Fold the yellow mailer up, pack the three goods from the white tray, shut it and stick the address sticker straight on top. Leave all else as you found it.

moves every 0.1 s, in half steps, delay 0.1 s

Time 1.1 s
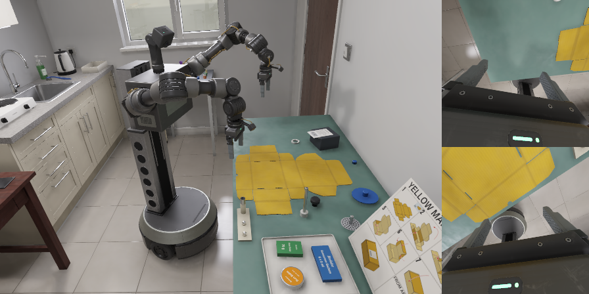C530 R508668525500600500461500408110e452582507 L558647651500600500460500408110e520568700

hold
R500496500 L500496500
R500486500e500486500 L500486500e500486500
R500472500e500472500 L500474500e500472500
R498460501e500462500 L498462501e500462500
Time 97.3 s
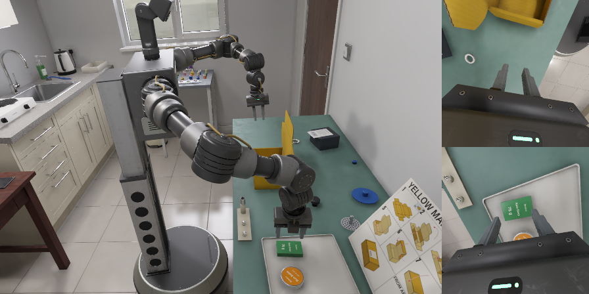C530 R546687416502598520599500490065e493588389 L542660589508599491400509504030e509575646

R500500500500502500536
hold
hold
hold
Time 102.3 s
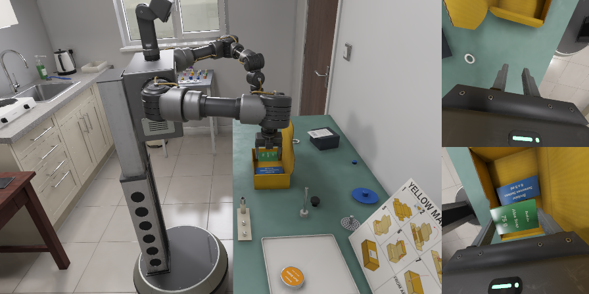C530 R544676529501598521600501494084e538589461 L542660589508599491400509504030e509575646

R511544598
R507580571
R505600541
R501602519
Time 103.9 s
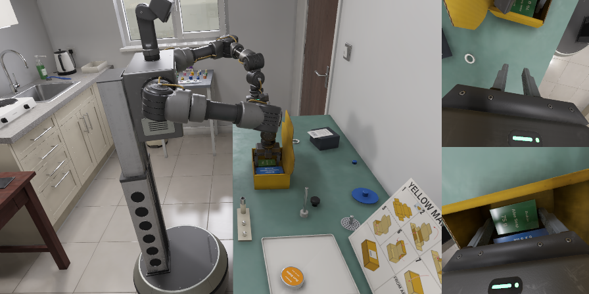C530 R547705550501598521600500495094e535608482 L542660589508599491400509504030e508575646

R498456494
R500416486
R499390471
R495386455e516420444
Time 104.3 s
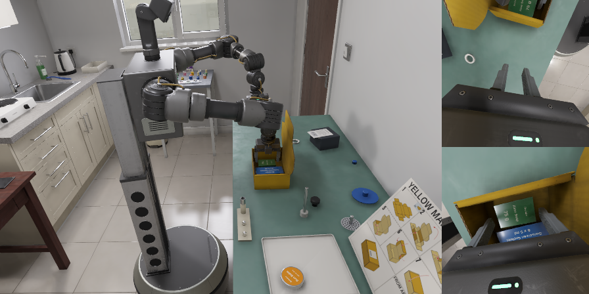C530 R547693548501598521600500495094e538599476 L542660589508599491400509504030e508575646

R491418418e510434414
R486460384e499464385
R485482366
R484490361
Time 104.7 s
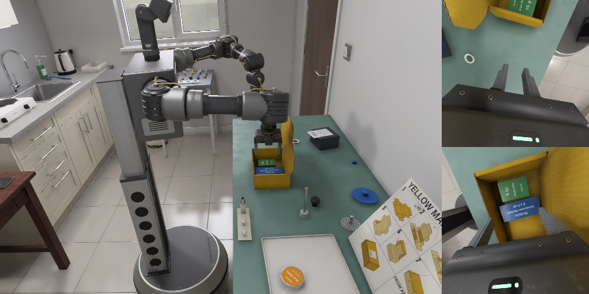C530 R545678532502598521600500495094e538590460 L542660589508599491400509504030e508576646

R484494364
R482494365
R481494364e445488375
R483496362e434482377
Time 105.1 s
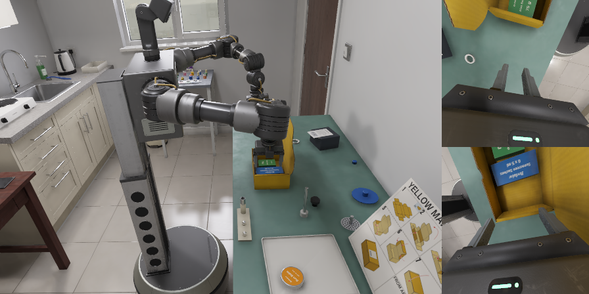C530 R540676499501598521600500495094e527588425 L542660589508599491400509504030e508575646

R487498364
R491500364
R497504365
R502508366
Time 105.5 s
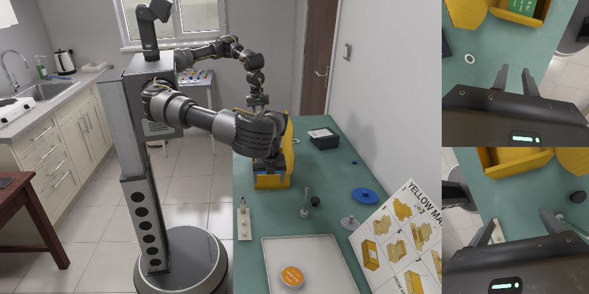C530 R537676470501598521600500495094e509586402 L542660589508599491400509504030e508575646

R505514366
R509518365497502500500e430494447
R512520366
R515518366
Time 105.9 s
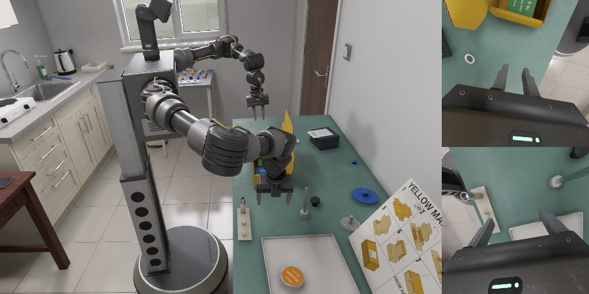C530 R538679441501598521600500494094e493586390 L542660589508599491400509504030e508575646

R515520366500500500500
R517520365
R515520366
R512520373
